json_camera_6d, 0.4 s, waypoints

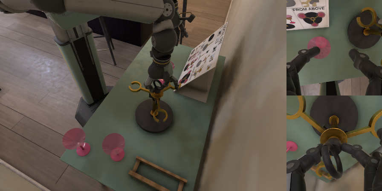R 61 -31 679, -1 60 80, 93 -29 23, 24, tips 0 -23 144, 23 77 145, 0 19 146, -23 78 145. L 136 -227 740, 18 76 63, -56 61 -57, 50, tips 0 35 145, 23 -99 132, 0 -33 146, -23 -102 129. Base. Camera 761, 1 -60 -80
{"right": {"position": [0.061, -0.031, 0.679], "rotation": [-0.369, -0.746, 0.554, 0.929, -0.289, 0.229], "gripper": 0.024, "thumb": [0.000, -0.023, 0.144], "index": [0.023, 0.077, 0.145], "middle": [0.000, 0.019, 0.146], "ring": [-0.023, 0.078, 0.145]}, "left": {"position": [0.136, -0.227, 0.740], "rotation": [0.811, 0.246, -0.531, -0.556, 0.608, -0.567], "gripper": 0.050, "thumb": [0.000, 0.035, 0.145], "index": [0.023, -0.099, 0.132], "middle": [0.000, -0.033, 0.146], "ring": [-0.023, -0.102, 0.129]}, "base": [0.000, 0.000, 0.000]}

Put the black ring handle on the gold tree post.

{"right": {"position": [0.061, -0.030, 0.680], "rotation": [0.506, -0.690, 0.518, 0.863, 0.408, -0.298], "gripper": 0.009, "thumb": [0.000, -0.012, 0.142], "index": [0.023, 0.077, 0.145], "middle": [0.000, 0.003, 0.140], "ring": [-0.023, 0.078, 0.144]}, "left": {"position": [0.136, -0.227, 0.740], "rotation": [0.811, 0.246, -0.531, -0.556, 0.609, -0.566], "gripper": 0.050, "thumb": [0.000, 0.035, 0.145], "index": [0.023, -0.103, 0.128], "middle": [0.000, -0.033, 0.146], "ring": [-0.023, -0.101, 0.130]}, "base": [0.000, 0.000, -0.001]}
